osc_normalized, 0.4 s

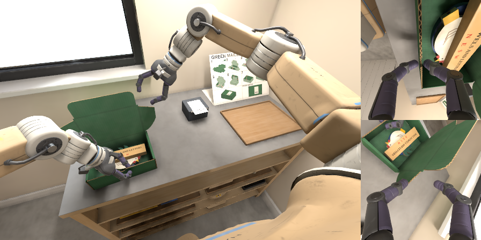R 561 -186 268, 29 56 -77, 70 42 57, 49, tips 0 -33 146, 0 33 147. L 434 -26 66, 3 -41 -91, 98 -15 10, 9, tips 0 13 146, 0 -13 147. Base. Head -32 43. Camera 90 -45 589, 62 -38 -69, -52 -85 0

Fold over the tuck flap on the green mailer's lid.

[0.092, 0.408, 0.003, -0.002, 0.000, 0.003, 0.20, 0.000, 0.000, 0.000, 0.000, 0.000, 0.000, 0.000, 0.000, 0.000, 0.000, 0.000, 0.000, 1.00, 0.000, -0.039, 0.000, 0.000, 0.032, 0.001, 0.000, 0.000, 0.000, 0.000, 0.000]
